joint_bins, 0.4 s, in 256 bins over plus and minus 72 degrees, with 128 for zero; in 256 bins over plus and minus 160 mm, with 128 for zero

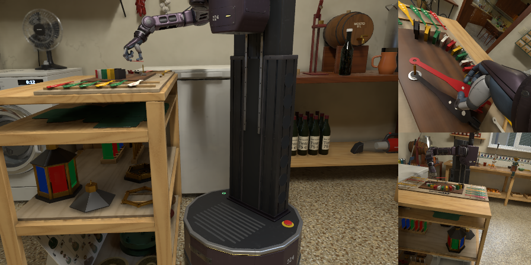R joints 99 135 -108 113 97 -46 -12, 212 -497 909, 4 17 -99, 98 -22 0, 13, tips 14 18 91, 15 51 92, 5 36 58, -8 34 52, -18 34 46. Torso joints 653. Base. Camera 879 758 944, -62 -74 -27, -76 65 -2

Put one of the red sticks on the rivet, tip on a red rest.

129 127 125 126 128 129 127 32 128 128 128 128 128 128 128 128 128 128 128 128 128 128 128 128 128 128 128
